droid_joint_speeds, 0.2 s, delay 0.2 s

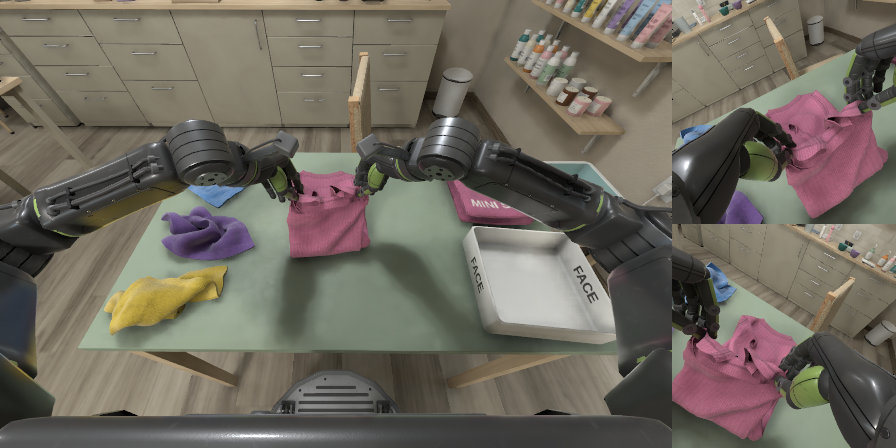R joints 69 40 -65 119 52 -74 68, 478 -54 140, 0 30 -95, 98 19 6, 0, tips 17 46 121, 20 61 126, 3 58 125, -12 52 122, -28 55 109. L joints 71 46 -66 123 54 -78 76, 464 86 141, -1 -30 -95, -100 6 -1, 0, tips 18 -50 121, 26 -59 127, 4 -53 125, -13 -49 121, -28 -51 109. Torso joints 359. Base. Head 0 52. Camera 97 0 520, 62 0 -79, 0 -100 0

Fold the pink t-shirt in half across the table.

[0.01, -0.02, 0.00, -0.08, 0.01, 0.03, -0.05, 1.00, 0.000, 0.000, 0.000, 0.000, 0.000, 0.000, 0.000, 0.000, 0.000, 0.000, 0.000, 0.000, 0.000, 0.000, 0.000, 0.00, -0.02, 0.00, -0.08, 0.01, 0.03, -0.05, 0.99, 0.000, 0.000, 0.000, 0.000, 0.000, 0.000, 0.000, 0.000, 0.000, 0.000, 0.000, 0.000, 0.000, 0.000, 0.000, 0.000, 0.000, 0.000, 0.00, 0.00, 0.00]
